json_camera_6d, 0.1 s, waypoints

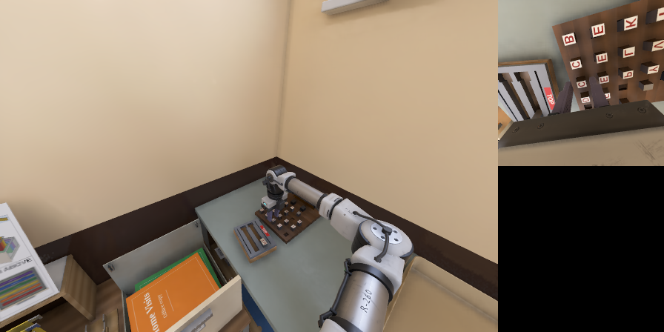R 109 228 755, 0 87 50, 80 -30 52, 32. Base. Camera 1425, 0 -87 -49
{"arm": {"position": [0.109, 0.228, 0.755], "rotation": [-0.603, -0.395, 0.694, 0.798, -0.302, 0.522], "gripper": 0.032}, "base": [0.000, 0.000, 0.000]}

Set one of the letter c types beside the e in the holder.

{"arm": {"position": [0.109, 0.238, 0.761], "rotation": [-0.602, -0.396, 0.693, 0.798, -0.302, 0.521], "gripper": 0.032}, "base": [0.000, 0.000, 0.000]}
